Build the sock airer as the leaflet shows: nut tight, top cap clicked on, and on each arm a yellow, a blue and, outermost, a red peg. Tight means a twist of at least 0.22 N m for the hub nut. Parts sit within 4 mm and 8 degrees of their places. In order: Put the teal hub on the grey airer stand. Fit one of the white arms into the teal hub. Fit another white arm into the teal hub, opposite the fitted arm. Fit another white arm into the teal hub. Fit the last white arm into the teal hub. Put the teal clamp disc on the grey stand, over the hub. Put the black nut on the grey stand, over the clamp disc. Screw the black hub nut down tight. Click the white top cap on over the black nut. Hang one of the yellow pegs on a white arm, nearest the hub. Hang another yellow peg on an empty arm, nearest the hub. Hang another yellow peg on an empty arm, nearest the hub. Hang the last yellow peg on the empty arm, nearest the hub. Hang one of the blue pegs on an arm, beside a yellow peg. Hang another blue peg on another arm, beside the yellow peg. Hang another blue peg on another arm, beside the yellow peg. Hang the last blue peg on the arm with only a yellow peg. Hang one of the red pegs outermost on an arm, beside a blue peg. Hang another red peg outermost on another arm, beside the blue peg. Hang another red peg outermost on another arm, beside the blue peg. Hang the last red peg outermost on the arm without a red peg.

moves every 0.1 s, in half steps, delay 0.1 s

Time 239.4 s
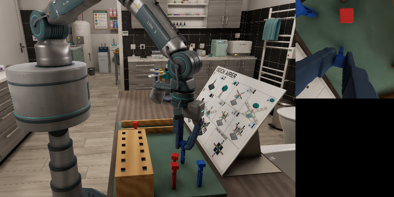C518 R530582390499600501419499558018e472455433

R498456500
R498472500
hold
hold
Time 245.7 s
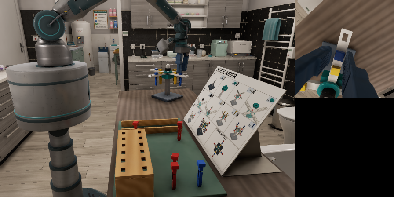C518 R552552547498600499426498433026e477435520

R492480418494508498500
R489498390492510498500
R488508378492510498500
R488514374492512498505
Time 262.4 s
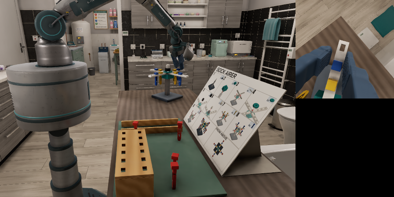C518 R561556587524591533566510425026e476441531

R502492496
R502478496
R498460494
R495452488500496500500
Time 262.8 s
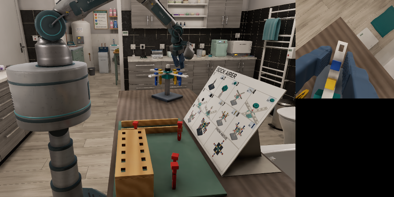C518 R562552586524591533566510425026e475439530

R491456472496490498500
R487466439492478494500
R482476407486466493500
R479484383484458493500
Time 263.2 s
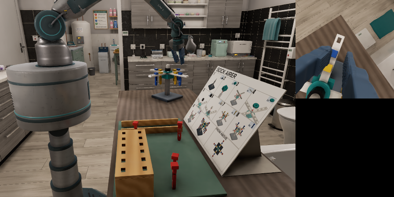C518 R560545575522592531576503435026e472431523

R478492377482454493504
R476500373482452491500
R476504375482452491500
R476508375482454493497
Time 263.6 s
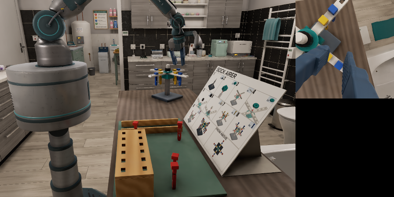C518 R556545549518595527593492465030e471424512

R476510375482454495500
R476516375482452495500
R476520375484452495500
R476524377484454497500
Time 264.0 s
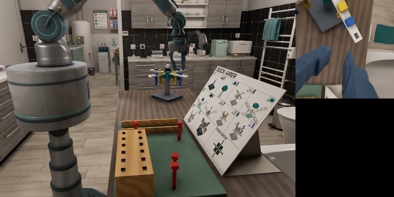C518 R551548523514597521599485500027e471422500

R476528379484454497500
R477530381484454497500
R477534381486454499500
R479534381486454499500
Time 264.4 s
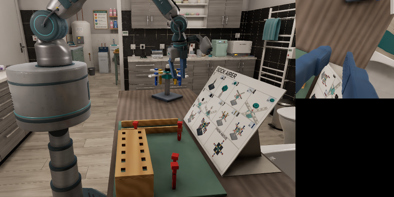C518 R547555498510598516593485534027e473423489

R479536381486452499500
R477534381486452499500
R477534381488454501500
R477534381488454501500
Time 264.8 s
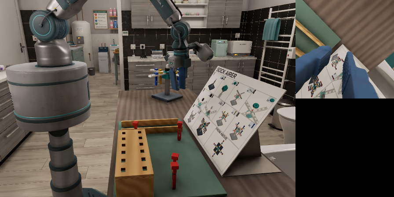C518 R543562472506599510575489565027e475428477

R479534381488454501500
R477536381488452503500
R479534383490454502500
R479532387490456502500
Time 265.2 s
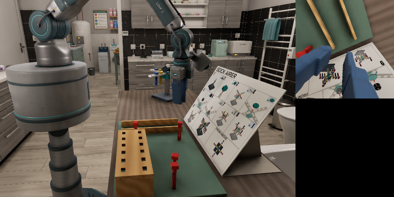C518 R539570448502600505549494587027e477434464

R481528397490460502500
R484522421492468502500
R488514449494478502500
R493504476
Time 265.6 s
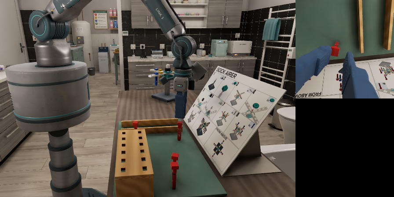C518 R536576430500600501526499596027e477440455

hold
R498496500
R498496500500500500500
hold
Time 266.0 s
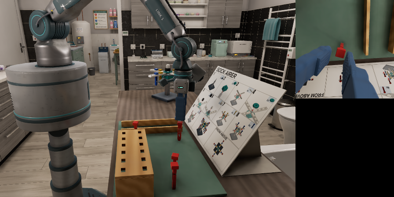C518 R536576429500600500525500597027e477440455

hold
R498498502
hold
R498498504
hold
R496496504
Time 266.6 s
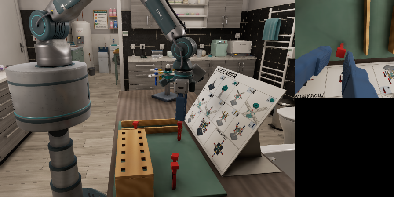C518 R536576429499600500525500597027e477441455

hold
hold
hold
R496514500500494500500
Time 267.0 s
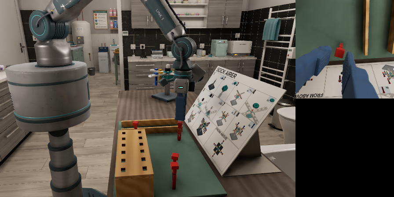C518 R536576430499600500525500597027e477440455

R496528498500488500500
R496536498
R496532500
R496524502
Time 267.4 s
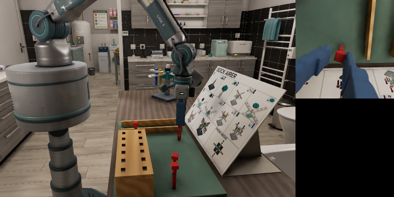C518 R536583429499600500520500598027e480445454

R496512502
R498502502
hold
R498498500500500500473
hold
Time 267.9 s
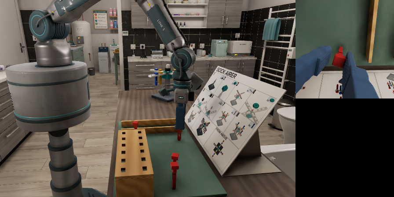C518 R536585430499600500520500598027e480447454

hold
hold
hold
hold
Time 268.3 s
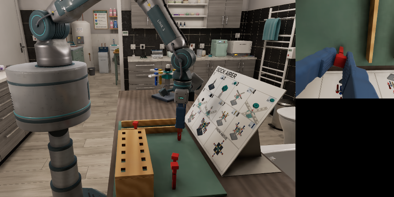C518 R536585429499600500520500598018e480447454

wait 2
R496494502
R496480502
R498464500
R498454500
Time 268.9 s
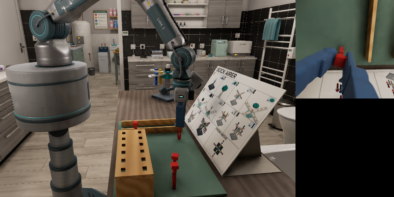C518 R536582429499600500520500598018e479444454

R496458500
R498472502
R498488502
hold
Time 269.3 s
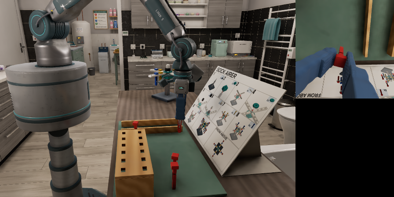C518 R536576430499600500520500598018e477441455

hold
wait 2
R496496500
R496496498
hold
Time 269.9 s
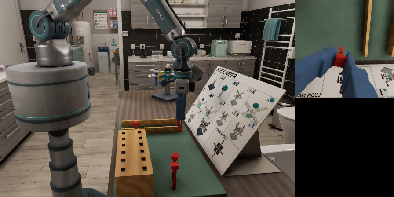C518 R536576429499600500520500598018e477441455

hold
hold
R493488520500494500500
R488478545500490500500
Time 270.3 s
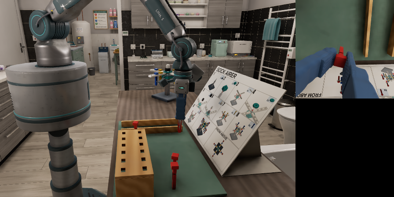C518 R535576430499600501519500598018e477440455

R481464573498484500500
R474454593500480500500
R473448607502476500500
R471446613502474502500
